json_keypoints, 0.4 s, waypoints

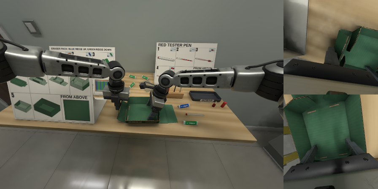R 461 -40 16, 0 31 -95, 100 -1 0, 91. L 461 127 42, 0 12 -99, -1 -99 -12, 0. Base. Head 0 40. Camera 123 1 413, 77 0 -64, 0 -100 0
{"right": {"points": [460.4, -77.3, 130.0, 405.0, -39.6, 16.0, 516.2, -40.2, 16.1]}, "left": {"points": [461.1, 112.8, 161.5, 460.9, 116.9, 41.2, 461.1, 136.7, 43.5]}, "base": [0.0, 0.0, 0.000], "head": [0.000, 0.699]}

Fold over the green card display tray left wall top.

{"right": {"points": [459.9, -77.7, 117.4, 403.5, -40.4, 3.6, 515.4, -41.0, 3.0]}, "left": {"points": [461.9, 80.9, 174.6, 461.8, 86.3, 54.3, 461.9, 106.2, 56.9]}, "base": [0.1, 0.0, 0.000]}
